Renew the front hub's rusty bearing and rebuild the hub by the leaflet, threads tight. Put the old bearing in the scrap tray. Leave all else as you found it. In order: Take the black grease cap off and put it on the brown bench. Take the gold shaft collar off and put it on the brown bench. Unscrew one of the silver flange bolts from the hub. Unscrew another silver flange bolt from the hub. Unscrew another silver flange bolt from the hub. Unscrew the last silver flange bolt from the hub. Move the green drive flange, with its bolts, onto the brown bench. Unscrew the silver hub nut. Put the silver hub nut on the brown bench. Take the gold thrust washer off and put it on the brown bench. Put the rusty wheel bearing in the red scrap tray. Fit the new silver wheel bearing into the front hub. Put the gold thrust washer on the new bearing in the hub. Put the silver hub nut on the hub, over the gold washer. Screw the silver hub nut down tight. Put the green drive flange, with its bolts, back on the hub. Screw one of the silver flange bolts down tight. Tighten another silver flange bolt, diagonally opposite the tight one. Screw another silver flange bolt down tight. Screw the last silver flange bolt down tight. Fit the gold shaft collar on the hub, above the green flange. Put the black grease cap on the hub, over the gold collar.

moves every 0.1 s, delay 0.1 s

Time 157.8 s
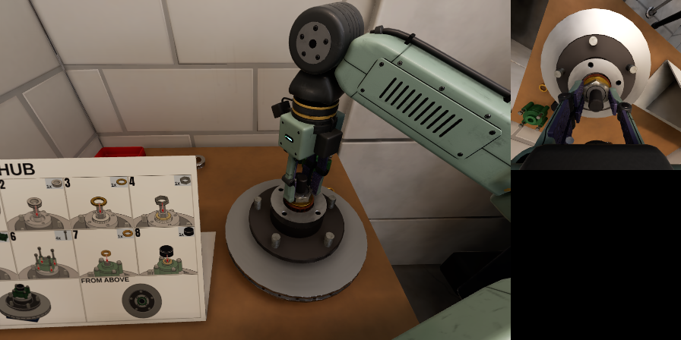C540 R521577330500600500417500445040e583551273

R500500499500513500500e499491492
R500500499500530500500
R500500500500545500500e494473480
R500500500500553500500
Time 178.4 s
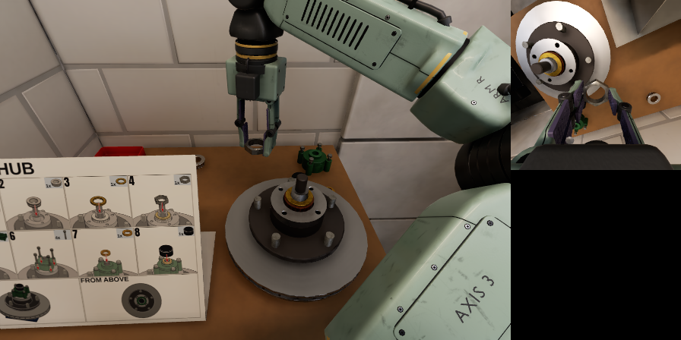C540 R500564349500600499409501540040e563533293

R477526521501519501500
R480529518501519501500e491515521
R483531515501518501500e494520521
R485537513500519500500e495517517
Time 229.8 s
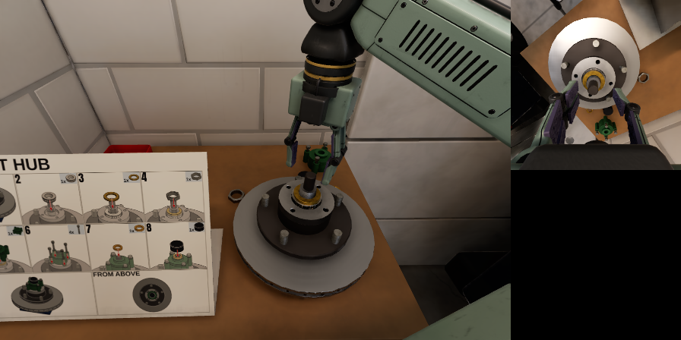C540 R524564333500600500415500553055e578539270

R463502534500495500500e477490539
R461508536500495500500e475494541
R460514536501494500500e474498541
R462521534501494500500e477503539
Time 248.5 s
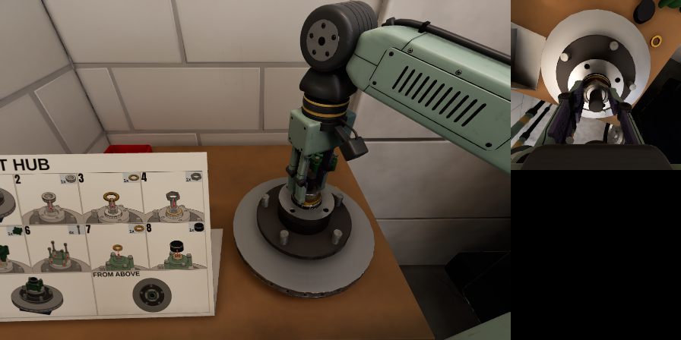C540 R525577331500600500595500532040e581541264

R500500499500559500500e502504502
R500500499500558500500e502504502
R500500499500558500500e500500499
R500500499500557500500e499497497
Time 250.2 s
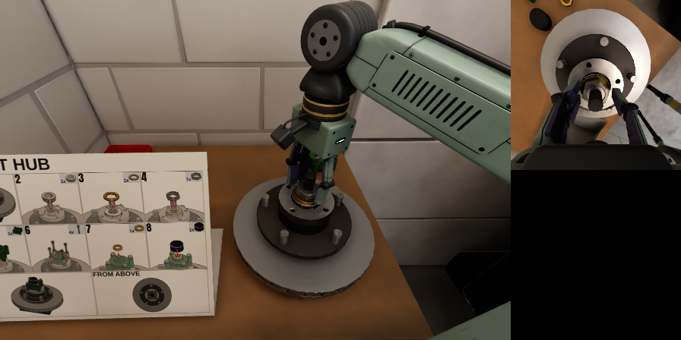C540 R525577331500600500557500418054e582546267

R500500499500445500500e499497498
R500500500500445500500e500499499
R500500500500445500500e500500501
R500500500500445500500e500498499
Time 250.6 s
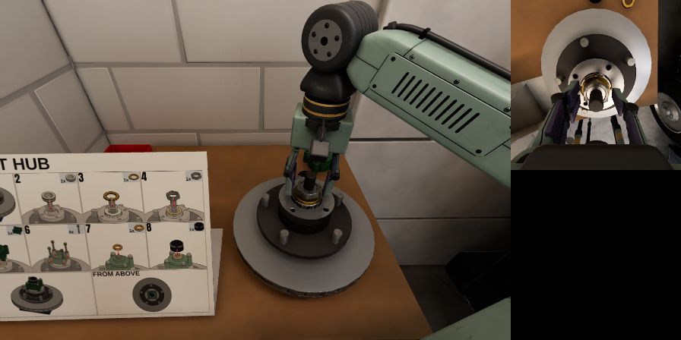C540 R525577331500600500599500484054e582547268

R500500500500446500500e499497498
R500500500500445500500e499499500
R500500500500446500500e500501501
R500500500500445500500e500499499
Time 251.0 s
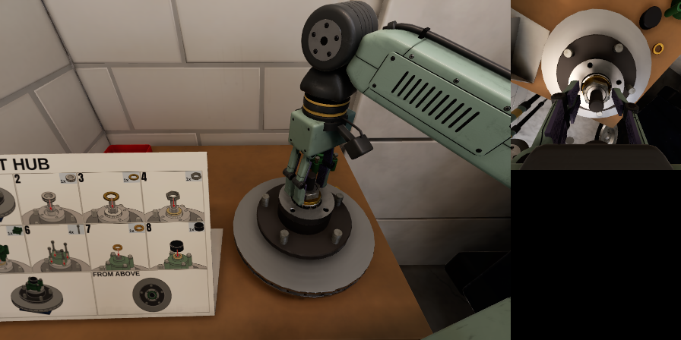C540 R525577331500600500580500559054e582546268

R500500500501444500500e501503501
R500500500501444500500e501504502
R500500500500446500500e500500500
R500500500500446500500e499497499
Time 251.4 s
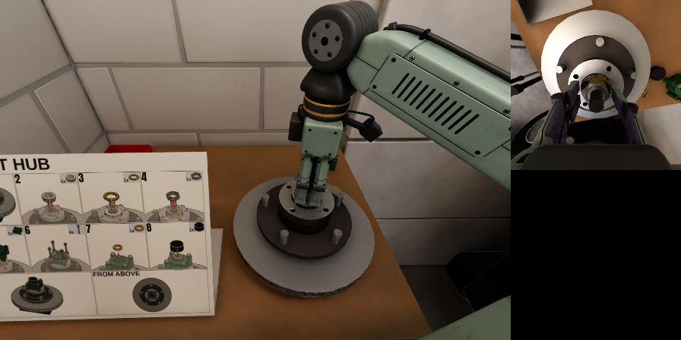C540 R525577331500600500513500599054e583548268

R500500500500445500500e500499500
R500500500500444500500e500500501
R500500500500445500500e499498499
R500500500500449500474e500499499
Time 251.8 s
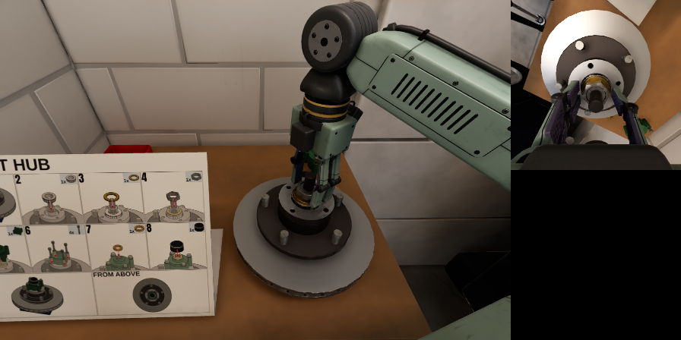C540 R525577331500600500438500578054e582547268

R500500500500461500500e501503501
R500500500500480500500
R500500500500513500500e498492494
R500500500500541500500e494477483
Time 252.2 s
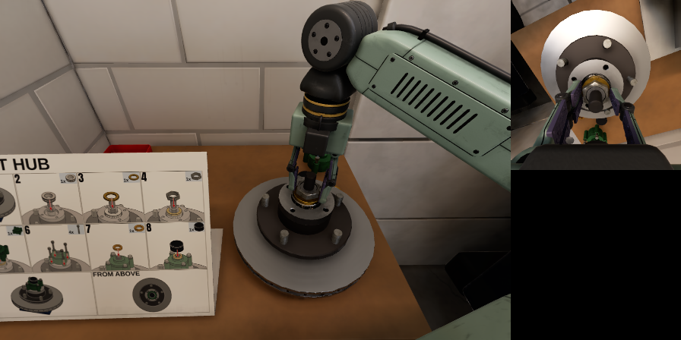C540 R525577331500600500406500534042e583548269

R500500500500555500500e494479485
R500500500500559500500e496487491
R500500500500558500500e499497499
R500500500500557500500e500501501
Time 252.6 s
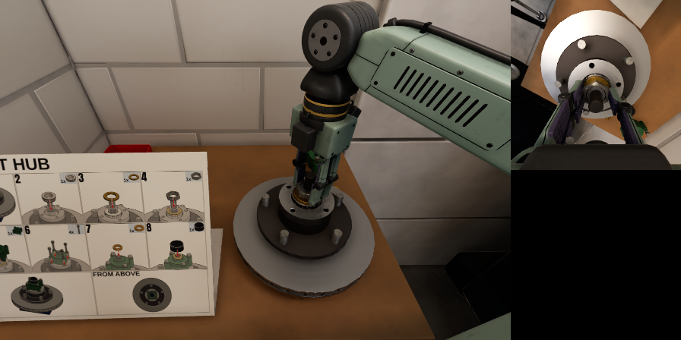C540 R525577331500600500451500587040e581541263

R500500500500558500500e501503502
R500500500500559500500e500501501
R500500500500558500500e499498500
R500500500500558500500e498497499
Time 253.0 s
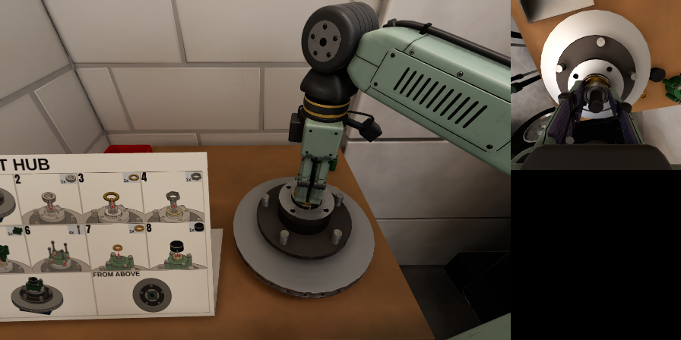C540 R525577331500600500531500595040e581541264

R500500500499557500500e499499500
R500500499499558500500e500500501
R500500499500558500500e501503503
R500500499500558500500e501502501
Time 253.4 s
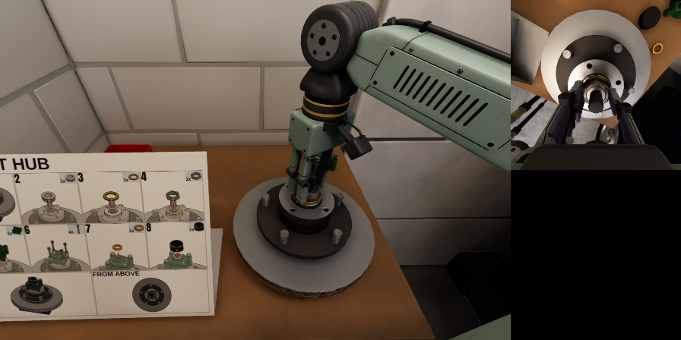C540 R525577331500600500591500541040e580540263

R500500499499557500500e499499500
R500500499499557500500e500500500
R500500499500558500500e500500500
R500500499500558500500e500499499
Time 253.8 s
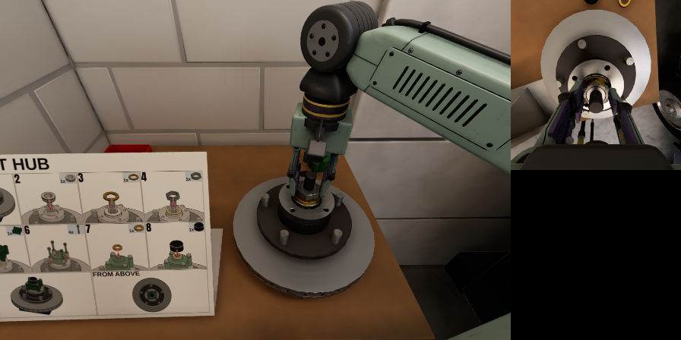C540 R526577331500600500592500460040e581541264

R499500499500557501500e500501500
R499500499500553501500e501503502
R499500499500535501500
R499500499500514501500
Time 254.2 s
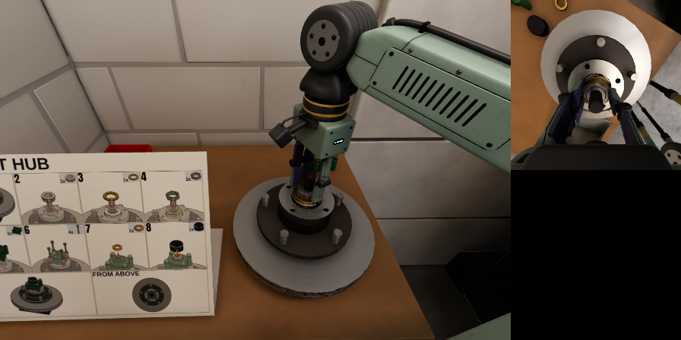C540 R526577331500600500533500406040e580541264

hold
hold
R499500499500495500514
R499500499500487500500
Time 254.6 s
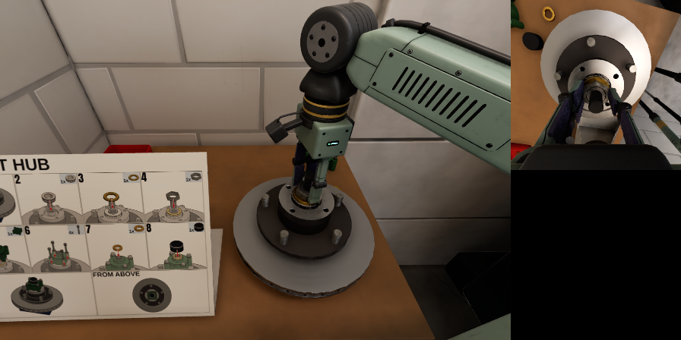C540 R526577331500600500521500402040e580540263

R499500500500470501500
R500500500500454501500e506521513
R500500500500447500500e503512508
R500500500500445500500e500502502
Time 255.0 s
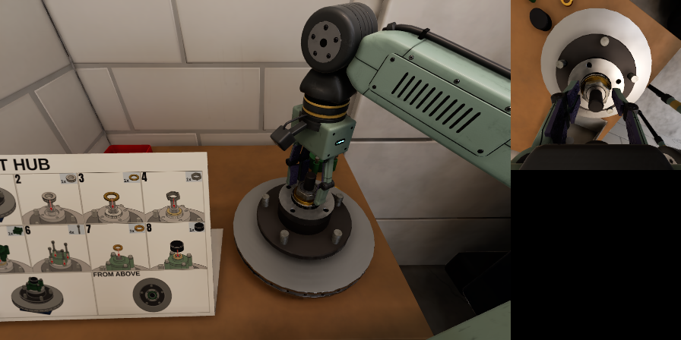C540 R525577331500600500557500418054e582546267

R500500500500445500500e499497499
R501500500500445500500e499497498
R500500500500444500500e500499500
R500500500500445500500e500501501
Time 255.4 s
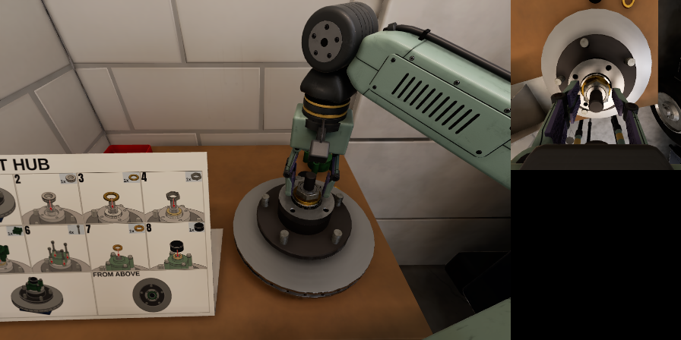C540 R525577331500600500599500484054e582547267

R500500500500445500500e500502502
R500500500500446500500e500502502
R500500500500445500500e500501501
R500500500501444500500e499498499
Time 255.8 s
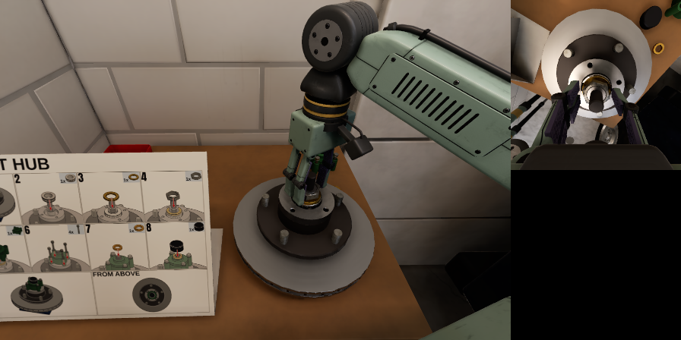C540 R525577331500600500581501559054e582547268

R500500500501445500500e499497498
R500500500500446500500e500499500
R500500500500446500500e500501501
R500500500500445500500e500499499
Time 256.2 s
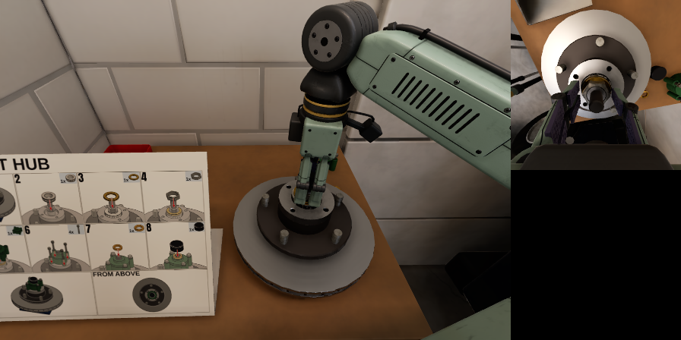C540 R525577331500600500513500599054e582547268

R500500500500446500500e499497499
R500500500500446500500e500499500
R500500500501445500500e501502500
R500500500501447500474e501504502
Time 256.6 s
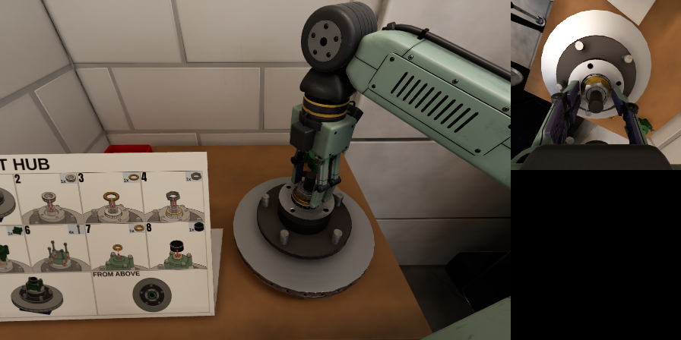C540 R525577331500600499439500579054e582547268

R500500500500461500500e501504503
R500500500500480500500e499497498
R500500500500513500500e496484489
R500500500500542500500
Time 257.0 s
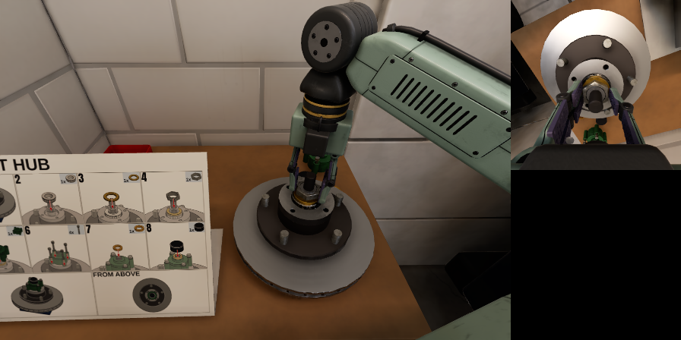C540 R525577331500600500406500534042e582547268

R500500500500556500500e495485490
R500500500500557500500e498494496
R500500500500556500500e499498499
R500500500500557500500e500500500
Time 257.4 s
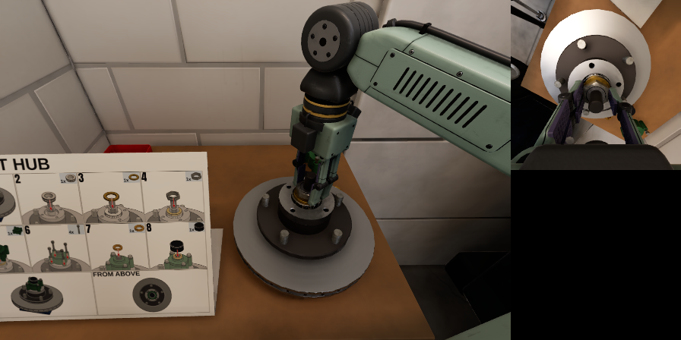C540 R525577331500600500450500587040e581541264

R500500500500558500500e500501501
R500500500500557500500e499498499
R500500500500557500500e500500500
R500500500500557500500e501502501
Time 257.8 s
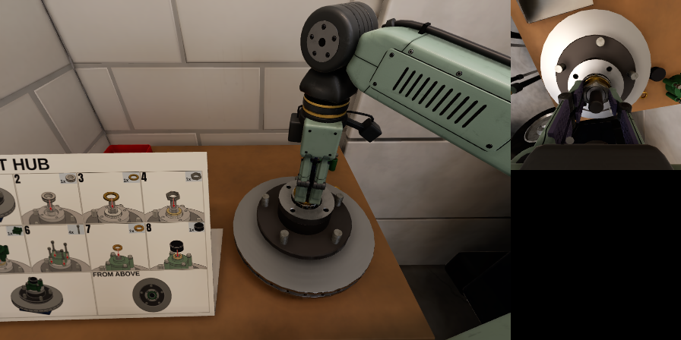C540 R525577331500600500531500595040e580541263

R500500500500559500500e501503502
R500500499500558500500e501502501
R500500499500558500500e500498498
R500500499500557500500e499497497
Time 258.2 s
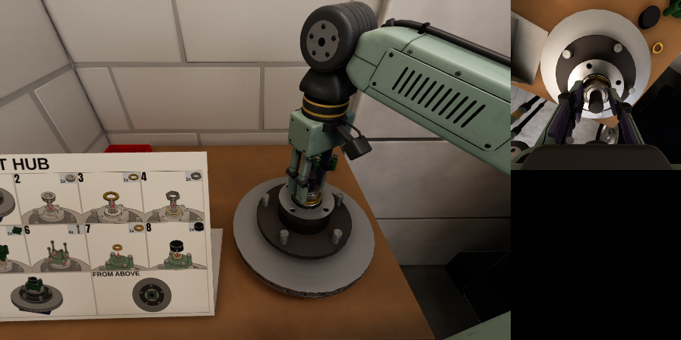C540 R525577331500600500591500541040e581541264

R500500499500557500500e500499499
R500500499500558500500e500501500
R500500499500557500500e502504501
R500500499500557500500e501502500
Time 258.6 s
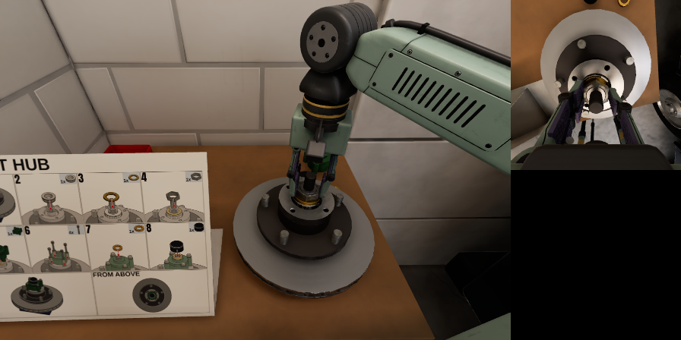C540 R525577331500600500591500459040e580541264

R500500499500557500500e500499499
R499500499500554500500e501502500
R499500499500535500500e502504502
hold
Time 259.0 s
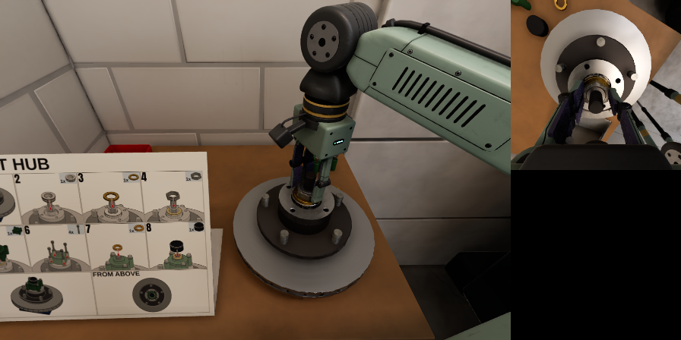C540 R526577331500600500533500406040e581541264

hold
R499500499500500500500
hold
R499500499500499500514
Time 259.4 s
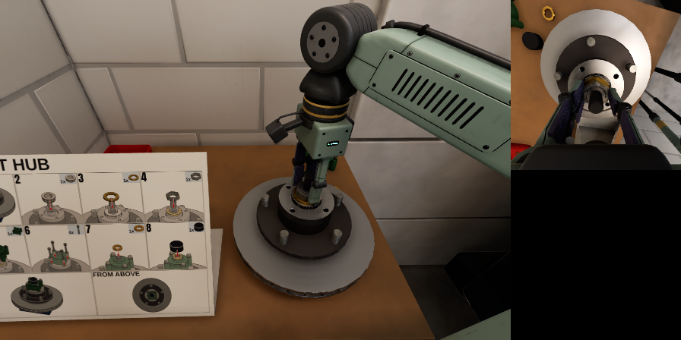C540 R526578331500600500521500402040e581542265

R499500499500495500500
R500500500500487500500
R501500500500470500500
R500500500500455500500e503512508
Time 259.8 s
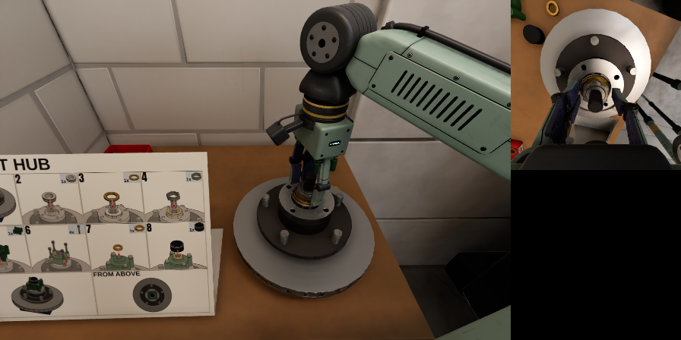C540 R526577331500600500534500406054e581543266

R500500500500446500500e501503502
R500500500500445500500e501503502
R500500500500445500500e501503502
R500501500500446500500e500500499
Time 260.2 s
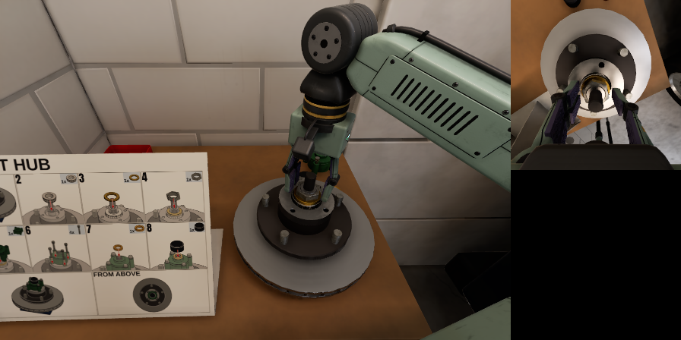C540 R525578331500600500590500456054e583547268

R500500500500445500500e499499500
R500500500500445500500e500501501
R500500500500445500500e499498499
R500500500500446500500e499497498
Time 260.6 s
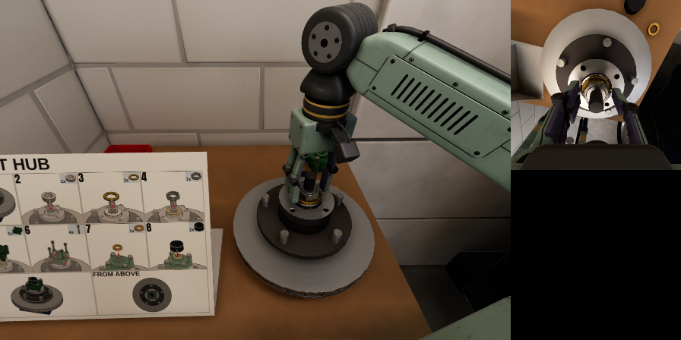C540 R525577331500600500594500534054e583548268

R500500500500446500500e500499500
R500500500500446500500e500500501
R500500500500445500500e500498499
R500500500500446500500e499497498
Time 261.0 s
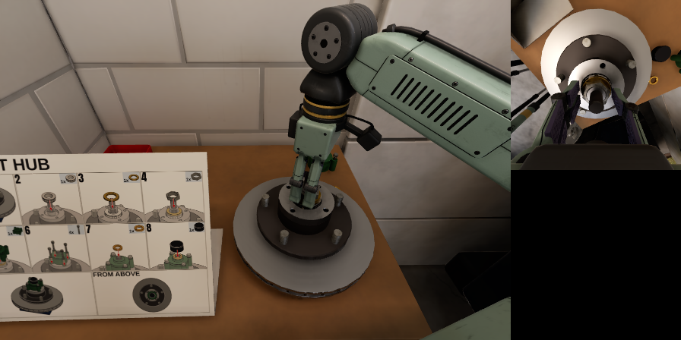C540 R525578331500600500542500591054e582547268

R500500500501445500500e501504502
R500500500501445500500e501504502
R500500500500444500500e500500500
R500500500500446500500e499499500
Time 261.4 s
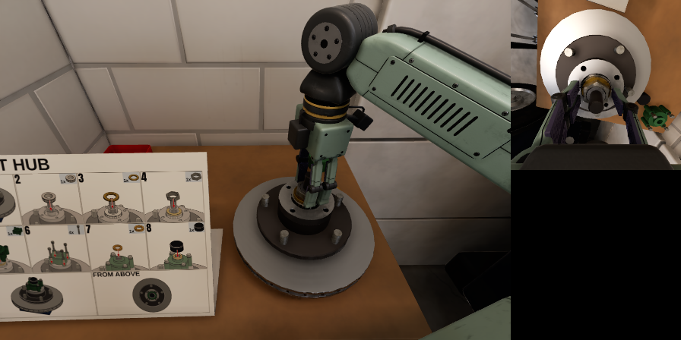C540 R525578331500600500464500593054e583548268

R500500500500446500500e500500500
R500500500500447500474e499497498
R500500500500462500500e499498499
R500500500500481500500
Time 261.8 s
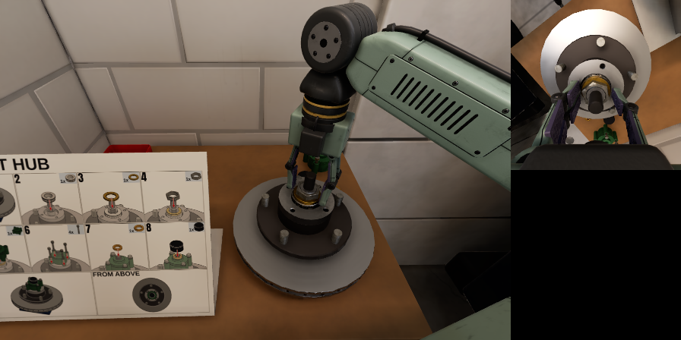C540 R525577331500600500410500543053e582547268

R500500500500511500500e498491494
R500500500500537500500
R500500500500550500500e495481487
R500500500500552500500e496489493
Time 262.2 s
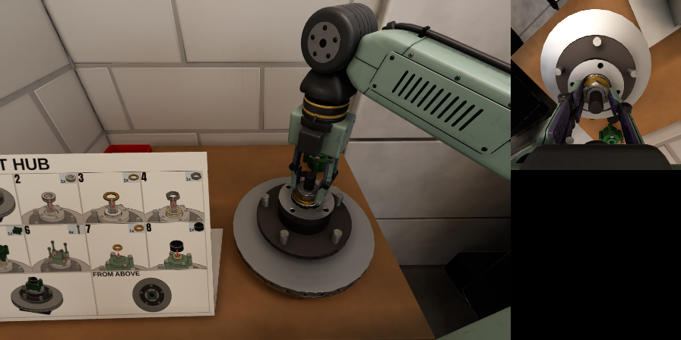C540 R525578331500600500423500564041e582543265

R500500500500552500500e498496498
R500500500500552500500e501503502
R500500500500553500500e501504503
R500500500500552500500e499498499
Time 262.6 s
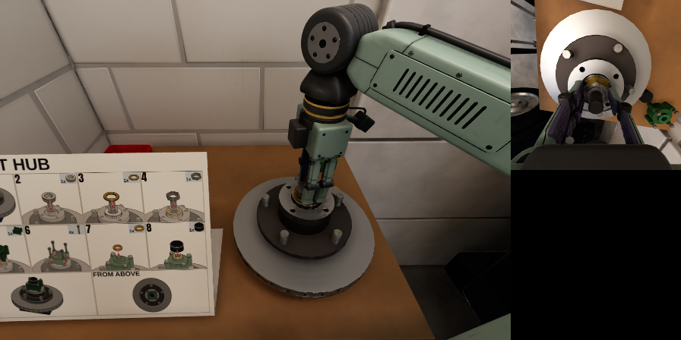C540 R525578331500600500488500599040e581541264

R500500500500552500500e499498499
R500500500500551500500e500500501
R500500500500553500500e500500500
R500500500500553500500e500500500
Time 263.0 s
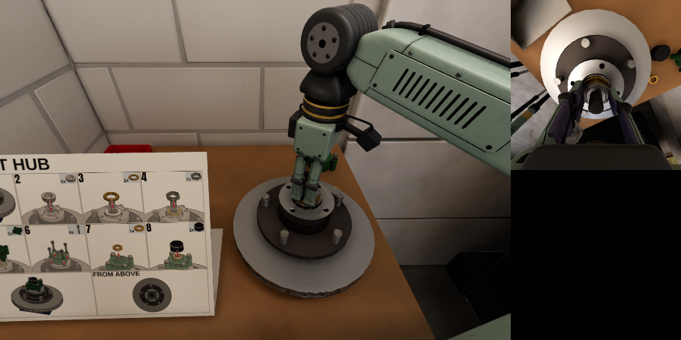C540 R525578331500600500560500580040e581541264

R500500499499552500500e501502502
R500500499500551500500e499498499
R500500499500553500500e499497498
R500500499499552500500e500500500
